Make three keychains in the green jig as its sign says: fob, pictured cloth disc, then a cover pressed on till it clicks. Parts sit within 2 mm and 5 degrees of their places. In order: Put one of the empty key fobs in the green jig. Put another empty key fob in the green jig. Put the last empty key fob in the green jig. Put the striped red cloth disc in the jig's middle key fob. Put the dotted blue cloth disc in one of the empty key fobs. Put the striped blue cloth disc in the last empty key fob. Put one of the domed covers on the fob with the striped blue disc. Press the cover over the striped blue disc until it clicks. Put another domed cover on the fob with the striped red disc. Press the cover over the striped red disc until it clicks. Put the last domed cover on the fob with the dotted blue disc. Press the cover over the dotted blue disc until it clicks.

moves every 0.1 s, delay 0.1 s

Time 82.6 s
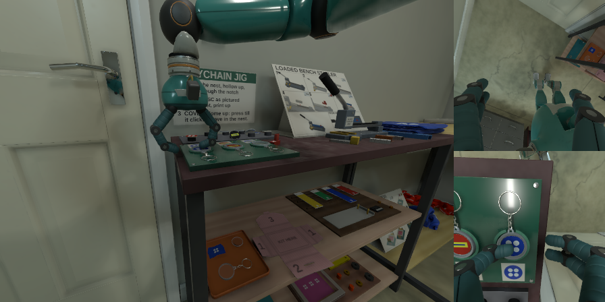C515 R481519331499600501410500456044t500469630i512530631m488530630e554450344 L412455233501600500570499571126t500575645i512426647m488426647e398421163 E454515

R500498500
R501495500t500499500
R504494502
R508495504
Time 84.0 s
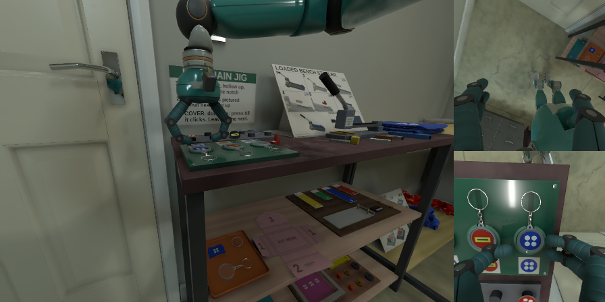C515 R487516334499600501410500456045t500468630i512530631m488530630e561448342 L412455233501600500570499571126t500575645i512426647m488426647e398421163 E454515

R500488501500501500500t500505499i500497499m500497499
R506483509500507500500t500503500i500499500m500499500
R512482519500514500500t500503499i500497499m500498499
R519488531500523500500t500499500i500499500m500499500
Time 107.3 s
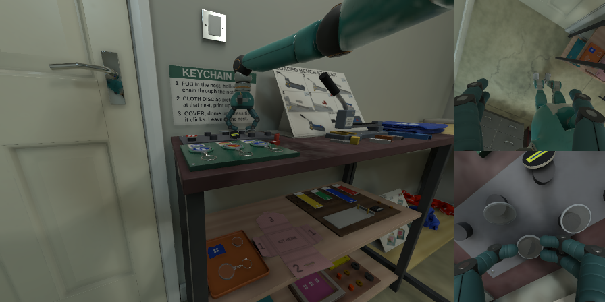C515 R516518403499600500401499514030t500475628i512522629m488522630e562459344 L412455233501600500570499571126t500575645i512426647m488426647e398421163 E454515

R500487498t500508497i500493498m500493498
R501481487500497500500t500505499i500495499m500495499
R503480475500493500500t500502500i500498500m500497500
R507487461500489500500m500498500
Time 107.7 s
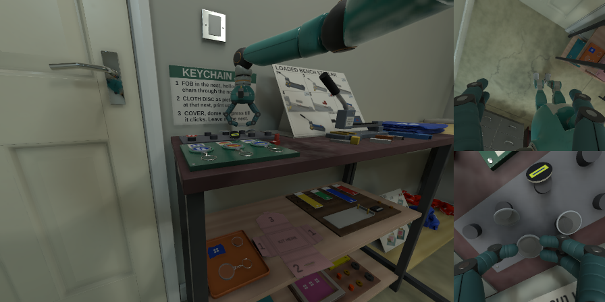C515 R516512399499600500401499511029t500475629i512522630m488522630e564457343 L412455233501600500570499571126t500575645i512426647m488426647e398421163 E454515

R508495450500486500500t500502499i500499500
R508500446500485500500
R508500445499485500500
R508500445499485500500
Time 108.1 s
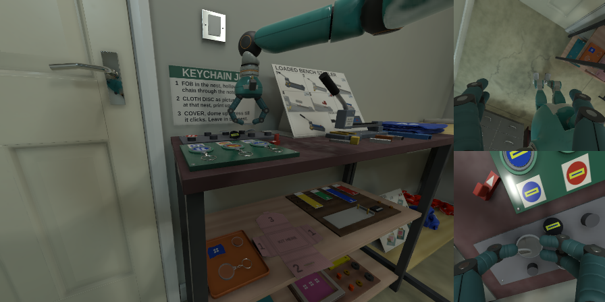C515 R519510378499600501400499491030t500475629i512522630m488522631e579451337 L412455233501600500570499571126t500575645i512426647m488426647e398421163 E454515

R508500446499485500500
R507501449499486500500
R506502455499487500500
R504509467499491500500
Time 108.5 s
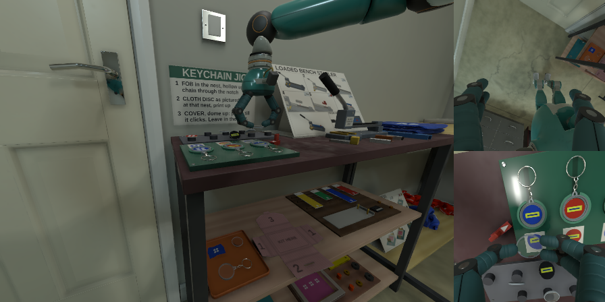C515 R523510356499600501405500470030t500475629i512522630m488523631e591445328 L412455233501600500570499571126t500575645i512426647m488426647e398421163 E454515

R503516479499495500500
R502516491499497500500
R501512498
hold
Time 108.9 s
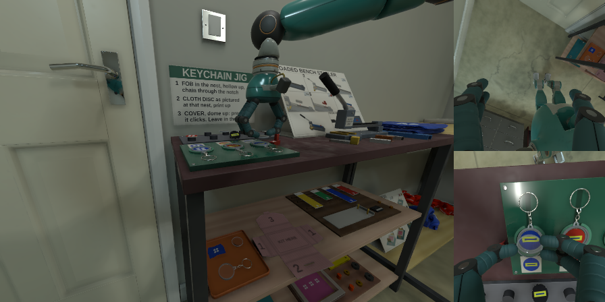C515 R524516348500600501407500463030t500475629i512522630m488523631e594444325 L412455233501600500570499571126t500575645i512426647m488426647e398421163 E454515

R499502500
hold
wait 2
R500501500
R499503501
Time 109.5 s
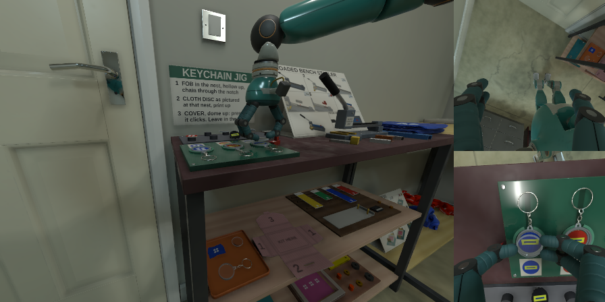C515 R524517348500600500407500463030t500475629i512522630m488523631e593444326 L412455233501600500570499571126t500575645i512426647m488426647e398421163 E454515

R499504501
R500503500
hold
R500501500
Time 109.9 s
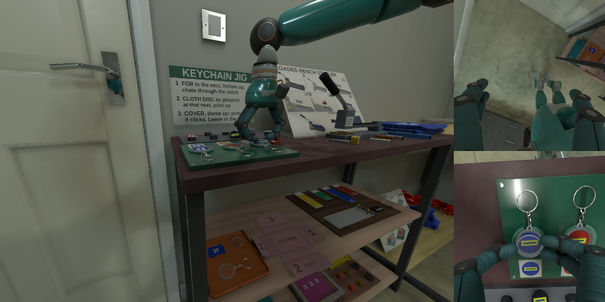C515 R523518348500600500407500463030t500475629i512522630m488523631e593444326 L412455233501600500570499571126t500575645i512426647m488426647e398421163 E454515

hold
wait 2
Rt500501500m500499500
Rt500499500i500499500m500499500
Rt500498500i500502500m500502500
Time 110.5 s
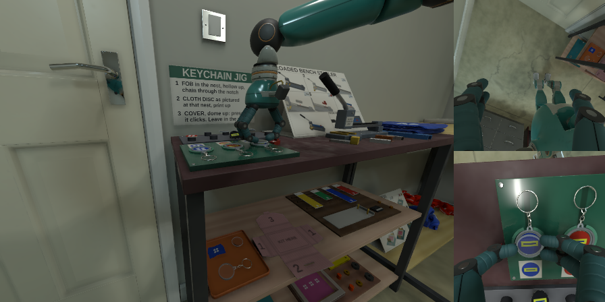C515 R523518348500600500407500463031t500475629i512522630m488523631e593444326 L412455233501600500570499571126t500575645i512426647m488426647e398421163 E454515

Rt500497500i500504500m500503500
Rt500496500i500506500m500505500
Rm500505500
Rm500503500
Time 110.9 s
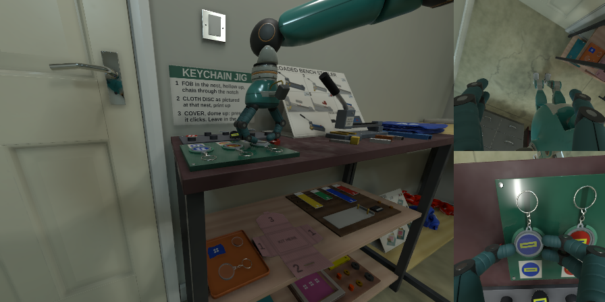C515 R523518348500600500407500463038t500471629i512526631m488526631e593444326 L412455233501600500570499571126t500575645i512426647m488426647e398421163 E454515

hold
hold
hold
Rt500501500
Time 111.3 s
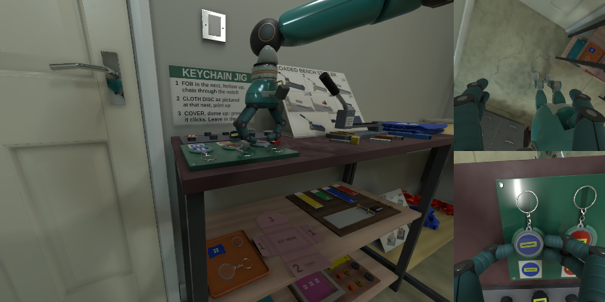C515 R523518348500600500407500463041t500470629i512528631m488528631e593444326 L412455233501600500570499571126t500575645i512426647m488426647e398421163 E454515

hold
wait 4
Rt500501500m500499500
R501500500t500504499i500497499m500496499
Rt500503500i500497500m500496500
